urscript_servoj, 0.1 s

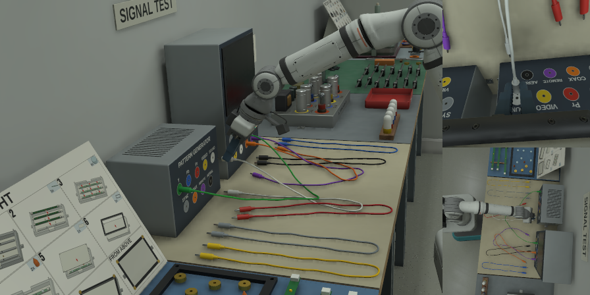R joints 6 18 98 -2 33 4, 680 -74 115, 51 -8 -86, 16 99 0, 11. Torso joints 259. Camera 380 1316 631, 21 -92 -33, -98 -20 -7
servoj([0.1113, 0.3189, 1.7112, -0.0375, 0.5735, 0.0735])
rq_move(230)
set_torso([0.259])

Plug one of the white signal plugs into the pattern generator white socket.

servoj([0.1141, 0.3247, 1.7007, -0.0361, 0.5759, 0.0698])
rq_move(255)
